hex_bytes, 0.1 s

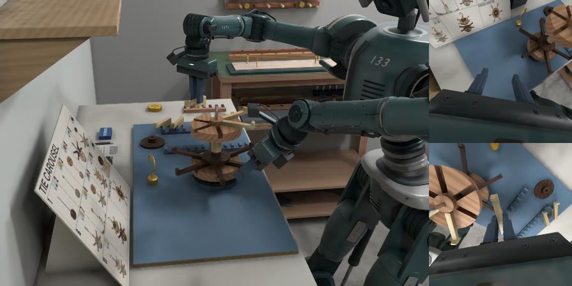R -47 538 1380, -1 100 -1, -81 0 58, 11. L 77 561 1002, -52 78 35, 56 1 83, 52. Base. Camera 756, 0 44 90, 100 -1 0

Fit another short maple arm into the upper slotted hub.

8D874B79D7FF7FC890FFF80080080080080080085F800800800
